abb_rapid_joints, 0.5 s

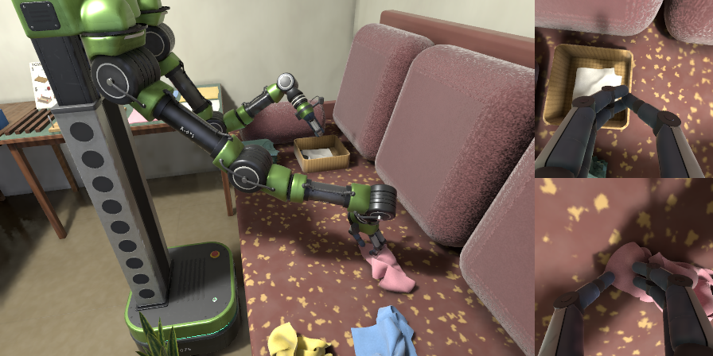R joints 21 44 40 30 -105 33, 690 -376 722, 27 4 -96, 54 -83 12, 23, tips 0 -21 145, 12 20 147, -12 19 147. L joints -3 20 103 38 -89 93, 670 123 881, 52 0 -85, 1 -100 0, 0, tips 0 6 144, 12 -2 146, -12 -2 146. Torso joints 519. Base. Camera 322 -1043 1454, 9 83 -55, 99 -14 -5
T_ROB_R: MoveAbsJ [20.7,44.4,40.0,29.5,-104.5,32.7], vmax, fine, tool0;
T_ROB_R: g_MoveTo 23.5;
T_ROB_R: Set_thumb [0.0,-21.1,145.1];
T_ROB_R: Set_index [11.5,19.6,146.6];
T_ROB_R: Set_middle [-11.5,19.5,146.9];
T_ROB_L: MoveAbsJ [-3.4,19.6,103.0,37.9,-88.8,93.2], vmax, fine, tool0;
T_ROB_L: g_MoveTo 0.0;
T_ROB_L: Set_thumb [0.0,5.7,144.0];
T_ROB_L: Set_index [11.5,-2.5,146.0];
T_ROB_L: Set_middle [-11.5,-2.4,146.3];
Set_torso [518.6];
Set_base [0.0,0.0,0.0];

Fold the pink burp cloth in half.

T_ROB_R: MoveAbsJ [20.7,45.2,37.1,29.3,-102.7,31.7], vmax, fine, tool0;
T_ROB_R: g_MoveTo 23.3;
T_ROB_R: Set_thumb [0.0,-20.7,145.9];
T_ROB_R: Set_index [11.5,19.8,146.7];
T_ROB_R: Set_middle [-11.5,19.2,147.0];
T_ROB_L: MoveAbsJ [-3.4,19.8,102.7,37.9,-88.7,93.2], vmax, fine, tool0;
T_ROB_L: Set_thumb [0.0,6.6,143.5];
T_ROB_L: Set_index [11.5,-2.0,145.9];
T_ROB_L: Set_middle [-11.5,-1.9,146.1];
Set_base [0.1,0.0,0.0];
